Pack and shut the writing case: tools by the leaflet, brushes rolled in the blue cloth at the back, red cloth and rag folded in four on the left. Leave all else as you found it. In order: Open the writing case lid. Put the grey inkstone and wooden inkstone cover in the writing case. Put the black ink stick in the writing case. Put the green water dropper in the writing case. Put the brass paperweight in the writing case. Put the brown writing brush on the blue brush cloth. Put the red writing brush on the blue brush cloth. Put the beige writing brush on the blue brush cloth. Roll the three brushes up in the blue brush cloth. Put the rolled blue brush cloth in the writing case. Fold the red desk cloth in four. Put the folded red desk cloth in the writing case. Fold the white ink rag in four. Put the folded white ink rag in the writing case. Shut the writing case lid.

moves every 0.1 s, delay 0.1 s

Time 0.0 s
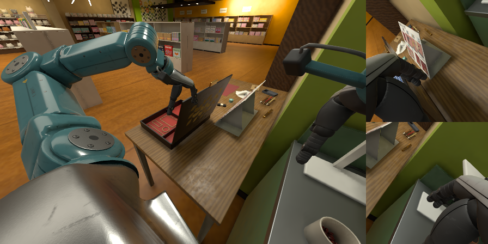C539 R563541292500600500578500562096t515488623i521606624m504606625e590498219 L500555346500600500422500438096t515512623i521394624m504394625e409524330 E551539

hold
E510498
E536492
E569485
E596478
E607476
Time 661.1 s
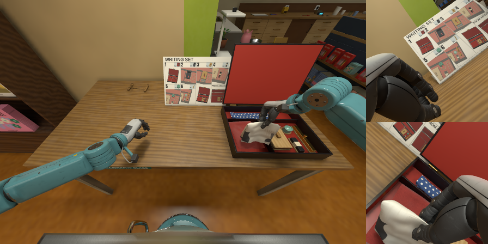C549 R585596337491598485501515599000t515536626i521552626m504550627e625562259 L457611339525585546486550415004t515463624i521443626m504444625e380576256 E500549

hold
hold
R500504499
R499507498499500499500
R498510498
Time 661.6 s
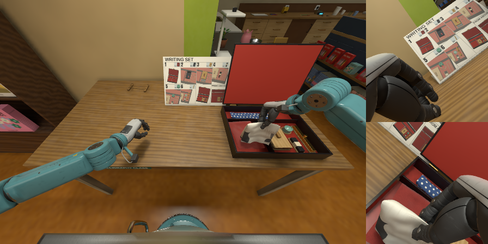C549 R585597336491598485501516599000t515536626i521552626m504550627e625563259 L457611339525585546486550415004t515463624i521443626m504444625e380576256 E500549

R497512499499500499500
R498514500498500499500
R499514502498500499500
R499512507497500500500
R500510512496500500500
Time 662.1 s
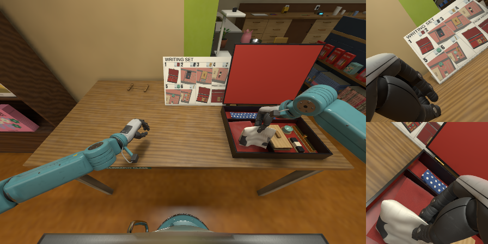C549 R584603336493598481501519598000t515536626i521552626m504550627e624565259 L457611339525585546486550415004t515463624i521443626m504444625e380576256 E500549

R500508514497500500500
R500508514497500500500
R500509513497500500500
R500509513497500500500
R500509513497500500500
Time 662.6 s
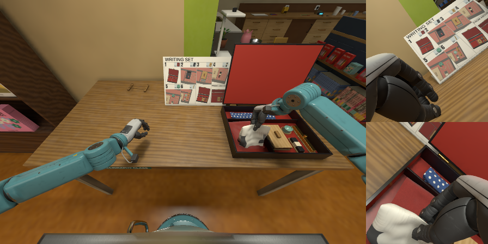C549 R584608343492597475501525597000t515536626i521552626m504550627e618568266 L457611339525585546486550415004t515463624i521443626m504444625e380576256 E500549

R500510513497500500500
R500510512498500499500
R500511511498500499500
R500510511498500500500
R500509509498500500500
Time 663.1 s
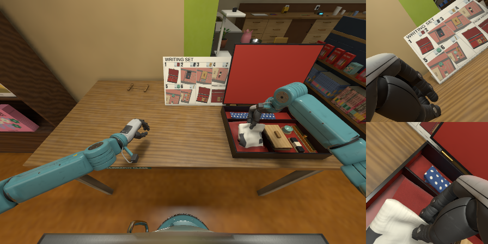C549 R584613350493595470501530595000t515536626i521552626m504550627e613570273 L457611339525585546486550415004t515463624i521443626m504444625e380576256 E500549

R500507507498500500500
R500506505
R500503503
hold
hold
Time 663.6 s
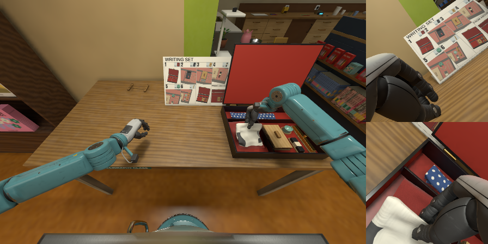C549 R584616352493594468501532595000t515536626i521552626m504550627e609571276 L457611339525585546486550415004t515463624i521443626m504444625e380576256 E500549

R500500500
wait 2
R500496497
R500492494501500500500
R500488491503500500500
R500486489503500500500
R500484488503500500500
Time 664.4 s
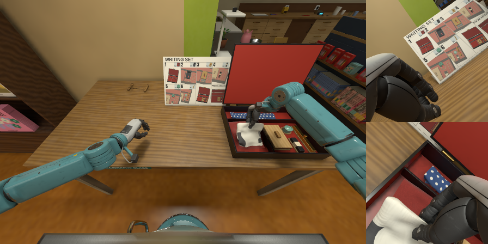C549 R584613350493595470501530595000t515536626i521552626m504550627e612570274 L457611339525585546486550415004t515463624i521443626m504444625e380576255 E500549

R500483487503500500500
R500483486502500500500
R500483486502500500500
R500484486503500500500
R500485485503500500500
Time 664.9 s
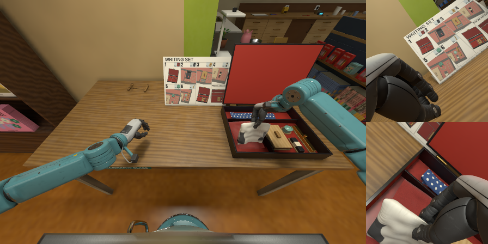C549 R584604344493597475501525597000t515536626i521552626m504550627e618568268 L457611339525585546486550415004t515463624i521443626m504444625e380576256 E500549

R500487483
R500491481501500501500
R500495480501500501500
R500500481501500500500
R500507487
